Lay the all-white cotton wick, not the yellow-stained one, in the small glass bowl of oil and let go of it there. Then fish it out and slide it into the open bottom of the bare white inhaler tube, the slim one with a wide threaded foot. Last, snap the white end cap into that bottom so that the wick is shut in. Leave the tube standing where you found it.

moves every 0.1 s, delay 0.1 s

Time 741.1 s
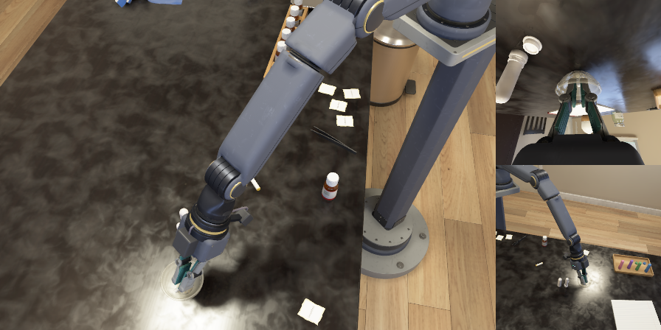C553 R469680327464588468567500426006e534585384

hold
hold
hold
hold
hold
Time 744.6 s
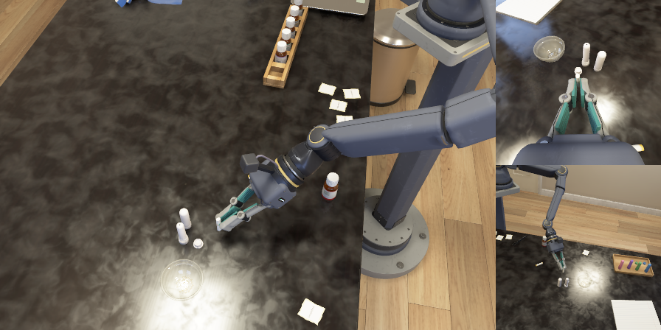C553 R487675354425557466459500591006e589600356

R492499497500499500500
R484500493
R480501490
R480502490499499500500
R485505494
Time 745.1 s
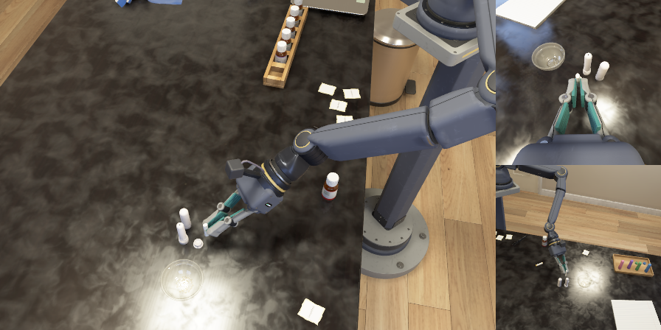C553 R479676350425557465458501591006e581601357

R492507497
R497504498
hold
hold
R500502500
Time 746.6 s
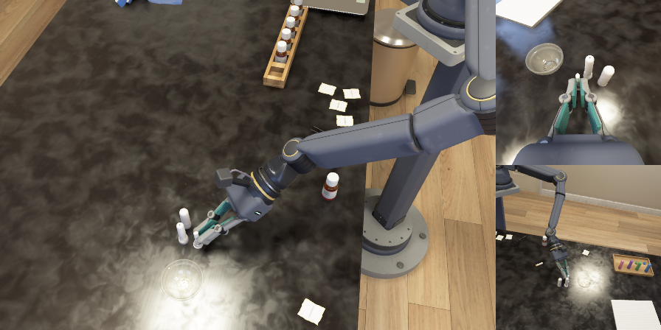C553 R477679349425556465458501591006e579604358

hold
hold
hold
hold
R502498501
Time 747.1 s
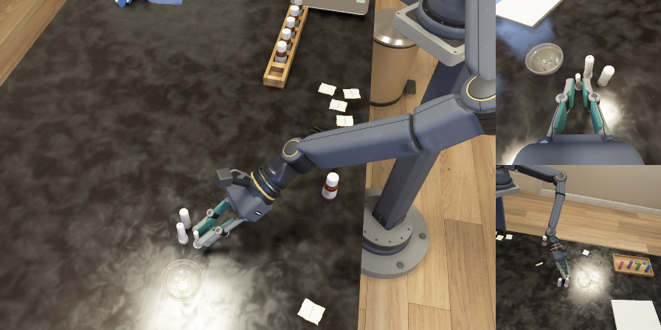C553 R477679349425556465458501591014e579604358

R505496503
R508493504
R508489504500500499500
R506487504503499496508
R502487504506497492500
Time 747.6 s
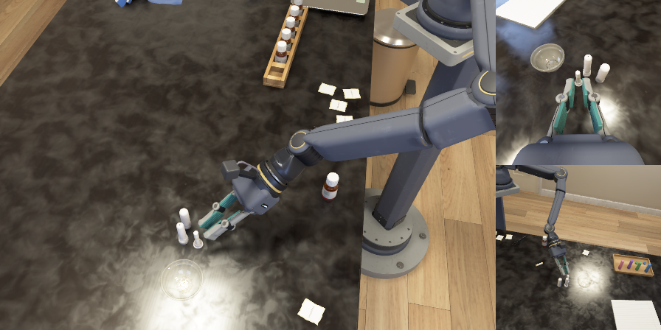C553 R480675351427559465457501590014e581598357

R498487504507496488500
R495487504508496486500
R492487503509495486500
R490488503509495485500
R489489503508495486500
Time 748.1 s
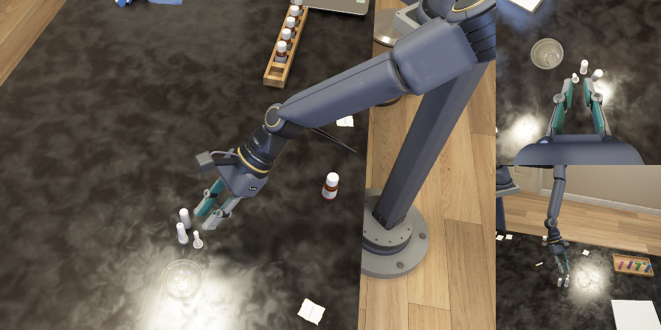C553 R478668353448580471450499587022e561571366

R488489501506494488500
R489493501505495491500
R491499502504497494500
R495503501502499496500
hold
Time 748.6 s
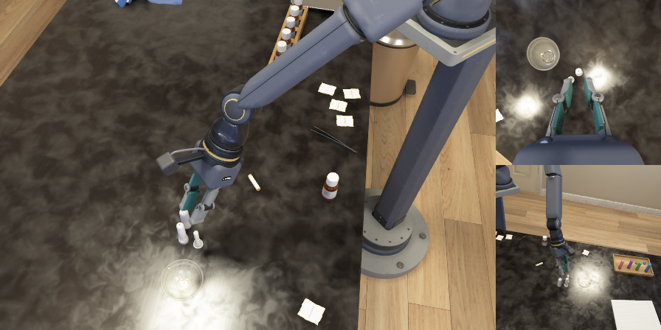C553 R472665353462589474444500583022e550566374

R500501501
hold
hold
R494501495
R489504491
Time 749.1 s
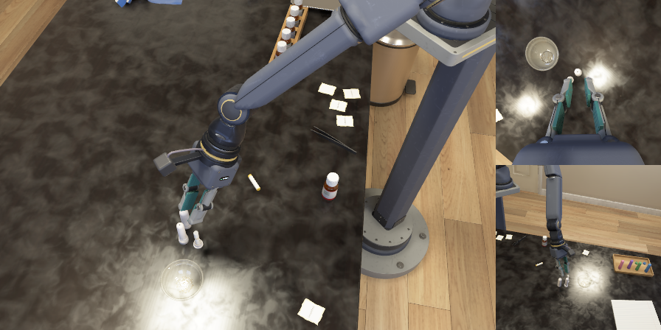C553 R471666353462589474444500583022e550567374

R487509491
R488513492
R492513494500500500500
R496511497
R498506499
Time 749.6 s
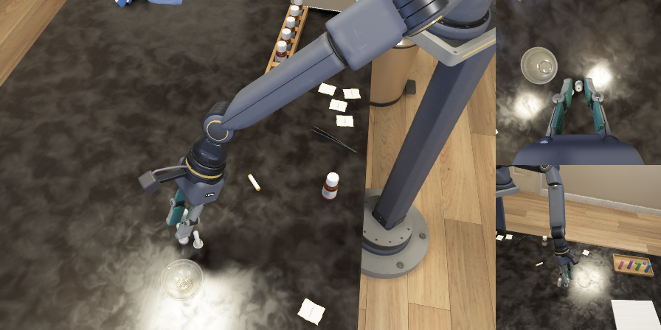C553 R466672349463589475444500583022e547577373

hold
hold
R500500500500500500478
hold
hold
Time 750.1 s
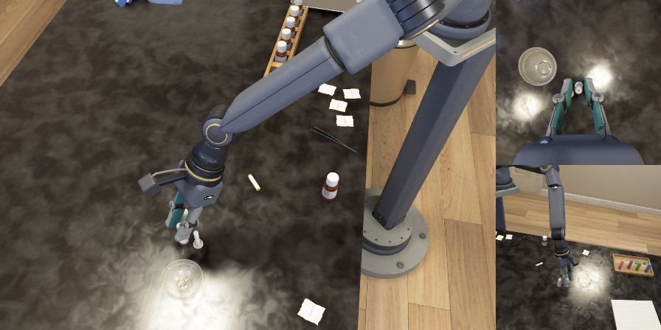C553 R466672349462589475444500583022e546577373

hold
hold
hold
hold
hold
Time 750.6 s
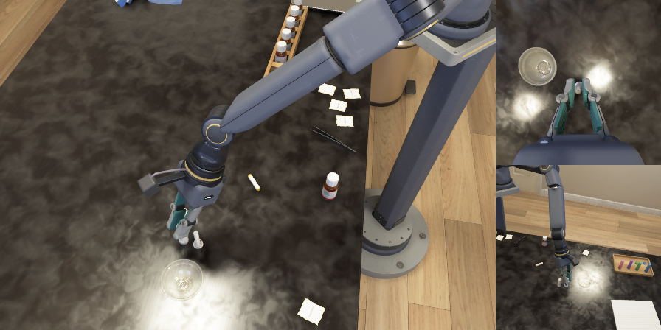C553 R466672349462589475444500583013e546577373

hold
hold
R500494500
R500486500
R500479500
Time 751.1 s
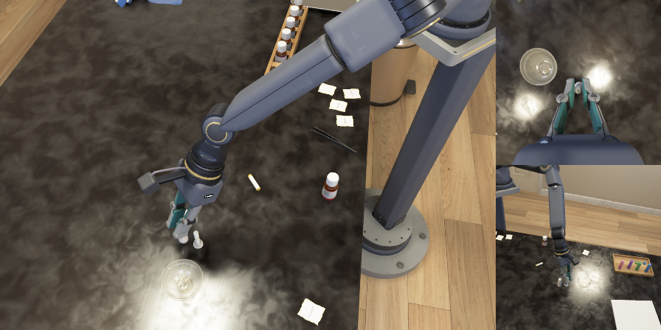C553 R466669349462589475444500583013e547575373

R501475500
R504475499
R508479497
R512487496
R515496495
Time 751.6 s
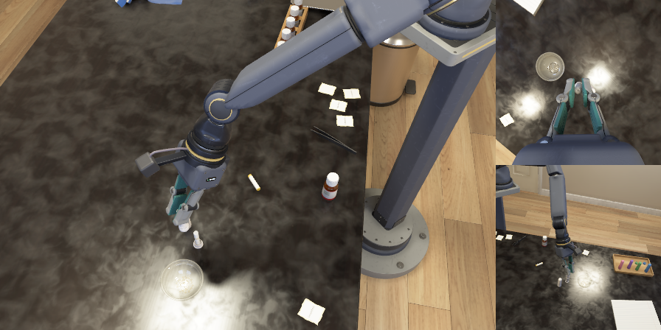C553 R469658348462589475444500583013e552566372

R512503496
R507506497
R503504499
hold
hold
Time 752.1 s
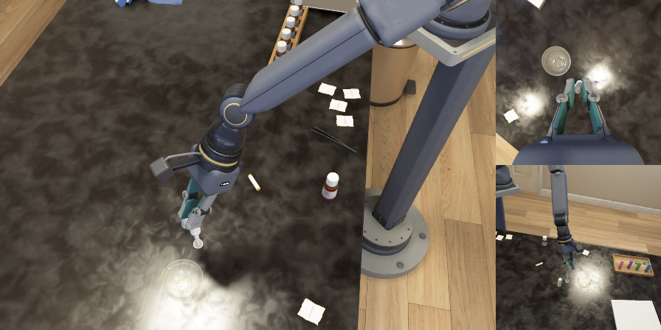C553 R473659347462589475444500583013e555566371

hold
R499503501
R499506501
R500508501
R500509500
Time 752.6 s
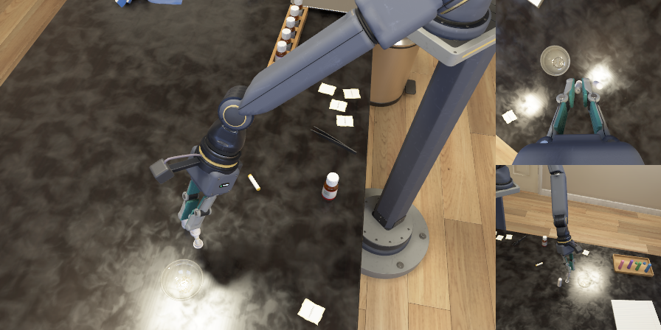C553 R473661347462589475444500583013e554567371

R500509500
R500508500
R500505500
R500502500499499500500
hold
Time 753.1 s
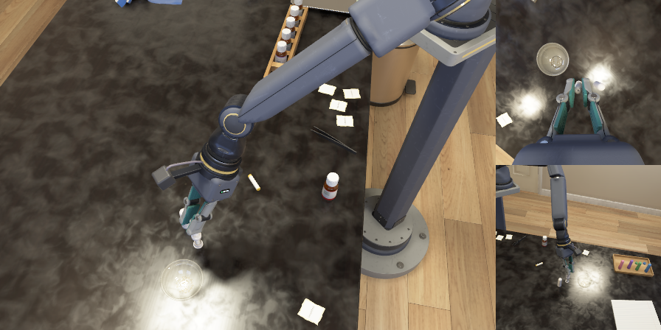C553 R473665347462589474444501583013e552569372

R500499500500500500500
hold
hold
R501502500498500502500
R503504501497500504500
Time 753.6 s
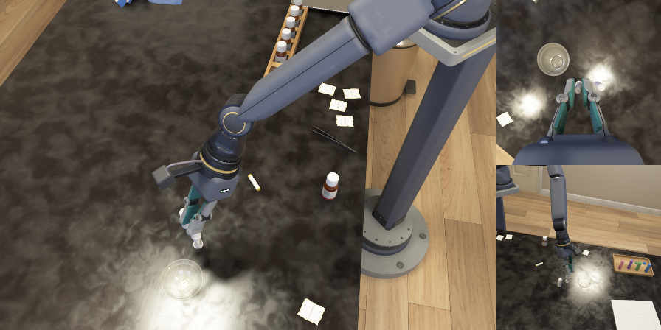C553 R473665347462589473444501583013e552568372

R503504502496500506500
R505506502495500507500
R507508505494500508500
R507508505494500510500
R503505503494500510500
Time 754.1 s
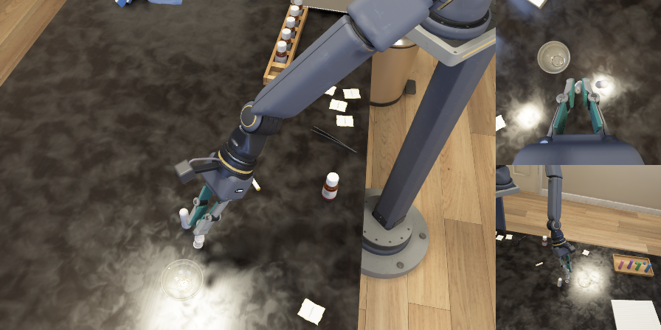C553 R476669349450579465444501583013e555569370

R501502502495500508500
R501502501
R500502500499500502500
R500502500
R500501500
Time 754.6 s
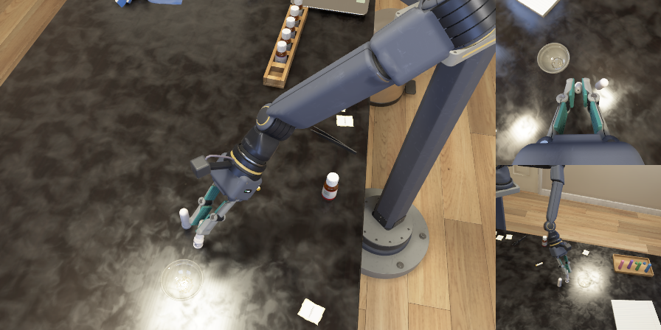C553 R476670349444573461443501582013e560575365

R499501499
hold
R499501500
R498500499501500499500
R498501498502500497500
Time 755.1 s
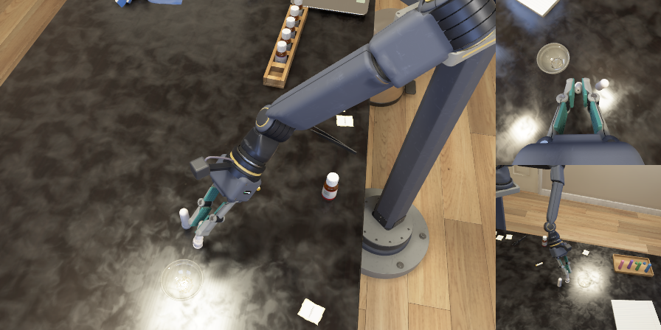C553 R476670349444573461444500583013e559575366

R497501497504500493500
R497502497506500491500e477483519
R496500497506500491500e475484521
R496500497505500492500e477488520
R495499497504500493500
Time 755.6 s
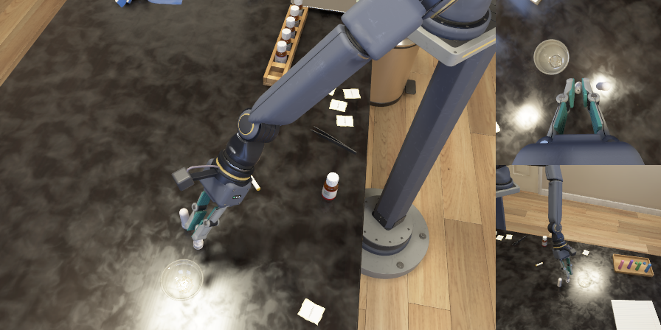C553 R474671347454583468444501583013e551569373

R495499496504499493500e491502506
R496500498505500494500e497506500
R498501501
R500501501501500499500
hold
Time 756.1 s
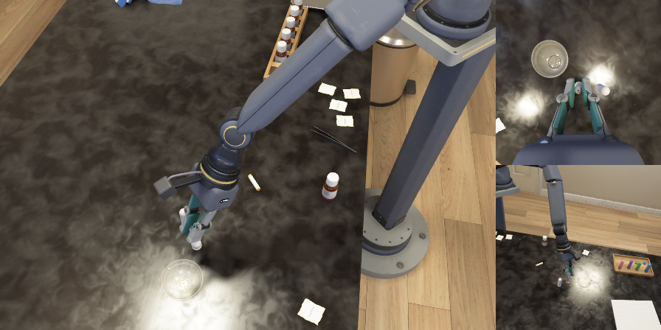C553 R472671346462589474444501583013e546569376

hold
hold
R500502500
R500504500
R500504500
